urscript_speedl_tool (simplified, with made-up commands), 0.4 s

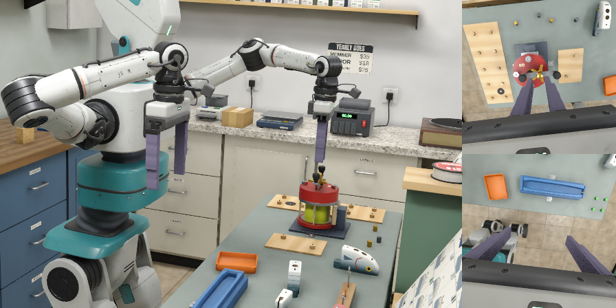R -119 383 1358, 0 100 0, -33 0 -94, 128. L 279 430 1812, 0 100 0, -25 0 -97, 27. Base. Camera 654, 1 23 97, 100 -5 0

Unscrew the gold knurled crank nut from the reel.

right: speedl(in_tool([0.000, 0.000, 0.000, 0.00, 0.00, 0.00]), a=5)
right: rq_move(0)
left: speedl(in_tool([0.003, 0.006, 0.065, 0.00, 0.00, 0.30]), a=5)
left: rq_move(201)
set_base([0.000, 0.000, 0.000])
